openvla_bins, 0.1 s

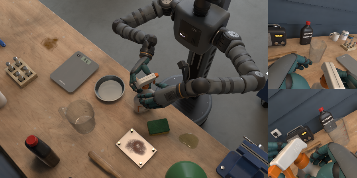R 48 -7 1216, 35 93 -12, -93 33 -16, 26, tips 16 30 123, 22 70 126, 5 74 126, -12 78 121, -27 64 110. L 72 5 1152, -41 -15 90, 79 -54 28, 80, tips 18 -9 127, 21 -104 125, 4 -104 125, -12 -104 122, -28 -103 103. Camera 1232, -3 -50 -86

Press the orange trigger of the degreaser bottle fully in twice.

128 128 128 128 128 128 73 128 127 127 128 128 127 127 129 127 128 129 128 128 129 128 131 137 134 122 128 118 233 127 138 126 128 128 128 128 128 128 128 128 128 128 128 128
